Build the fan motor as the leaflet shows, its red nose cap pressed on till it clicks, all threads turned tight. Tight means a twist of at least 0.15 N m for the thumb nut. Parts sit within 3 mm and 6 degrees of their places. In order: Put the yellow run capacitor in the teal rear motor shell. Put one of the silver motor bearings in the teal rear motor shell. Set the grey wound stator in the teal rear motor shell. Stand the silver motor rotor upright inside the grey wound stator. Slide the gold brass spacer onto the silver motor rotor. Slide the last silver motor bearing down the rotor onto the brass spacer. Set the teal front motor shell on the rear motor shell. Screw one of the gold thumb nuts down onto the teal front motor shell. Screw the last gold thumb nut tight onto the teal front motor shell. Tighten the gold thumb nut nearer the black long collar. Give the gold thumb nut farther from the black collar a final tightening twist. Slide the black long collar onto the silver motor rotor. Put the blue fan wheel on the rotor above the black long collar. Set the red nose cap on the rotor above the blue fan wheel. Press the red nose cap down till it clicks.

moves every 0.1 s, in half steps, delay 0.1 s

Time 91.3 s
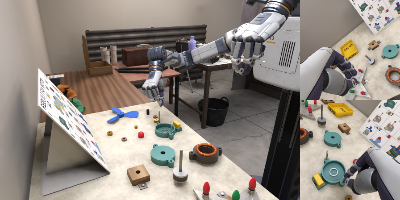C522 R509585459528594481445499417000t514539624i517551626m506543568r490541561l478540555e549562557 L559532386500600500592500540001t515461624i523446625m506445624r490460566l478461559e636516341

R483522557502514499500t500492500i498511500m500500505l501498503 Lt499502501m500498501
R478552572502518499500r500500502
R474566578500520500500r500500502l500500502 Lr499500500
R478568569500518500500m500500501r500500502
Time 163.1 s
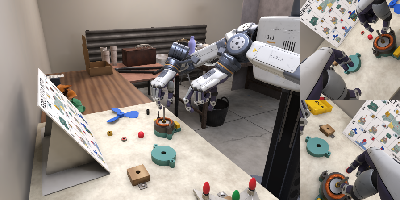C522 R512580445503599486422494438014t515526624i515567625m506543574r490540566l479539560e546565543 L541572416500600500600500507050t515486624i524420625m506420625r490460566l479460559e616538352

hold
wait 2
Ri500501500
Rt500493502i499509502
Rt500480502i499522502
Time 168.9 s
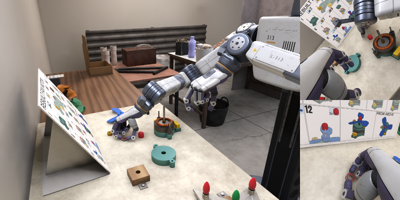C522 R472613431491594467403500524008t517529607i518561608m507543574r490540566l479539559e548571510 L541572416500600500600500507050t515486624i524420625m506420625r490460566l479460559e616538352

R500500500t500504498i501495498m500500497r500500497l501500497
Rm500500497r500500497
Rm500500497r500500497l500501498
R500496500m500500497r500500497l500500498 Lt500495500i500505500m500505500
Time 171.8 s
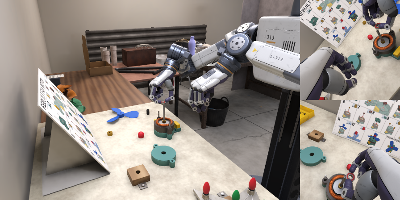C522 R511581446512594467408498460008t518530607i518562608m507544564r490541558l478541552e549569546 L541572416500600500600500507004t515462624i523444625m506444625r490460566l479460559e616538352

R503506492
R502506493
R502508496
R500510497
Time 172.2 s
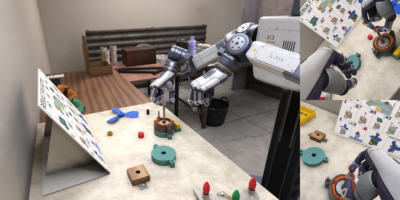C522 R512582444512593466408498460008t518530607i518562608m507544564r490541558l478541552e549570545 L541572416500600500600500507004t515462624i523444625m506444625r490460566l479460559e616538352

R500512500
R500510500
hold
R500500500
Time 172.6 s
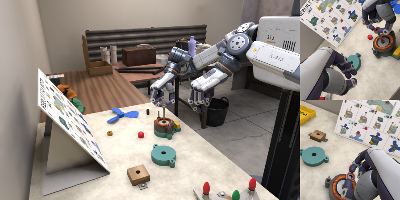C522 R512584444512593465408497460008t518530607i518562608m507544564r490541558l478541552e550571545 L541572416500600500600500507004t515462624i523444625m506444625r490460566l479460559e616538352

hold
hold
hold
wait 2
Rt499502499i500496498
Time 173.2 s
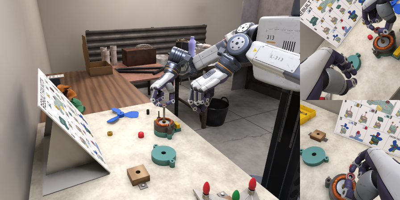C522 R512583444512593466408497460008t518530607i518562608m507544564r490541558l478541552e549571545 L541572416500600500600500507004t515462624i523444625m506444625r490460566l479460559e616538352

Rt500501500i500499500
Rt500498500i500502500
Rt500496500i500504500
Rt499493500i499508500m500500502r500500501l500499501
Rt499496500m500499505r500500503l501498503
Ri499503499m500500506r500500504l501498503
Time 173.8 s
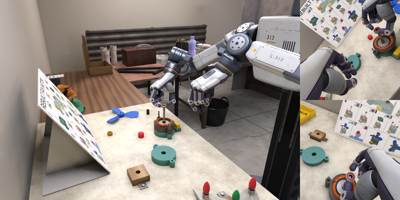C522 R512584444512593466408498460016t517525607i517568608m507544566r490541558l478541553e549571545 L541572416500600500600500507004t515462624i523444625m506444625r490460566l479460559e616538352

Rm500500506r500500504l501499505
R500492500t500499500i500501500m500500505r500501503
R500472503i500501500r500500502l500500503
R502456511501496502500r500500502l500500502
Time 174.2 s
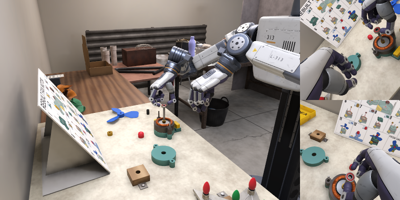C522 R512581444512593466408498460019t517523607i517570608m507544574r490542564l479539558e549570545 L541572416500600500600500507004t515462624i523444625m506444625r490460566l479460559e616538352

R502454533508490506500
R503460553516484510500r500499501 L495492504
R505470567520480511500r500499501 L488476513
R506476574520476511500 L472468529500502500500
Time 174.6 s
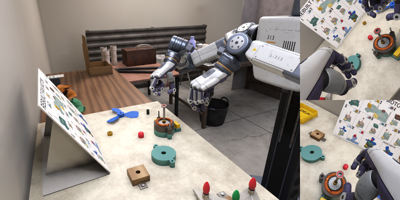C522 R512573452510596474412496453019t517523607i517571608m507544574r490541565l479539559e547565549 L540570417500600500600500506004t515462624i523444625m506444625r490460566l479460559e615538352

R504480578522476513500 L447482551
R503480577522478513500 L428498570500502500500
R503484574523478512500 L422506578500504500500
R504494563519480510500 L422506575e432490577
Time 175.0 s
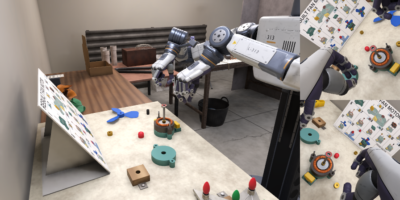C522 R513569469503600491422497438019t517523607i517571608m507544574r490540566l479539559e549557561 L529567428500600500600500505004t515462624i523444625m506444625r490460566l479460559e604536361

R504512541514486507500 L425506572498504501500
R502524524 L436514563
R501518510503498500500 L457536542
L477542520501500502500
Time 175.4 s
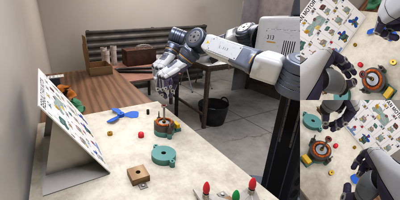C522 R514572478500600500427500431019t517523607i517571608m507544574r490540566l479539559e552554569 L514570443501600499600499502004t515462624i523444625m506444625r490460566l479460559e591535378

L493526504
hold
hold
hold
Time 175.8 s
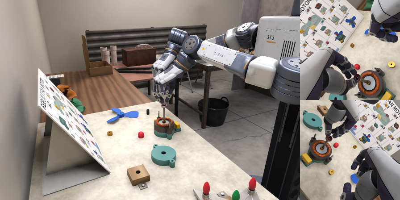C522 R514572478500600500428500431019t517523607i517571608m507544574r490540566l479539559e552554569 L512575444500600500600500502004t515462624i523444625m506444625r490460566l479460559e590538381

L500512503
L498522504
L497524503
L498518501
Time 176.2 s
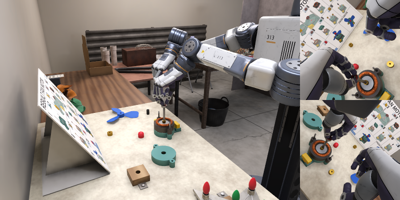C522 R514572478500600500427500431019t517523607i517571608m507544574r490540566l479539559e552554569 L512578445500600500600500502004t515462624i523444625m506444625r490460566l479460559e590539381

L500518500
L502524499i501500500
L502528499
L500532500m500499502
